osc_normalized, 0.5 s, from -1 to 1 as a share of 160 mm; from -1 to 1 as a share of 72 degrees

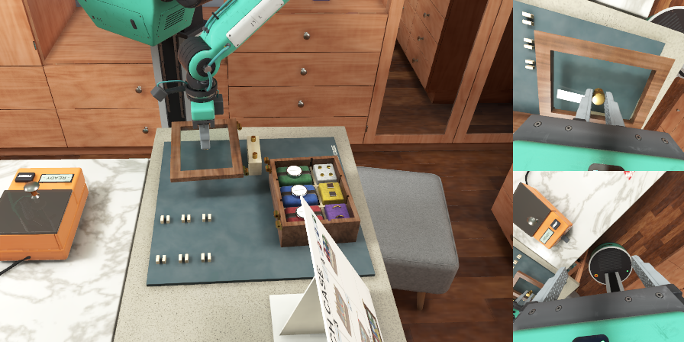R 575 59 347, 0 0 -100, 0 -100 0, 110. L 346 467 105, 0 0 -100, -77 -64 0, 21. Base. Camera 1043 1043 796, -64 -40 -66, -54 84 1

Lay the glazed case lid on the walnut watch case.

[0.001, 0.004, -0.001, 0.000, 0.000, 0.000, -1.00, -0.029, 0.293, 0.221, 0.000, 0.004, 0.419, 1.00, 0.000, 0.000, 0.000]
